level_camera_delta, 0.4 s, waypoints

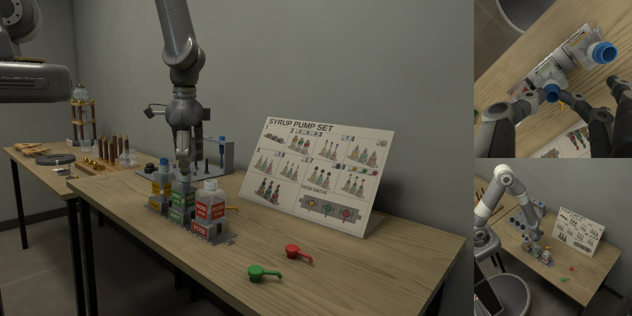R -131 219 828, 0 100 5, -4 -5 100, 17, tips 0 -23 175, 30 95 176, 0 18 177, -30 95 176. Base. Camera 381, 1 23 97, 100 -3 0

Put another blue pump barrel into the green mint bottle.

R500501500500499500505t500497500i500501500m500503500r500500500 B500500500
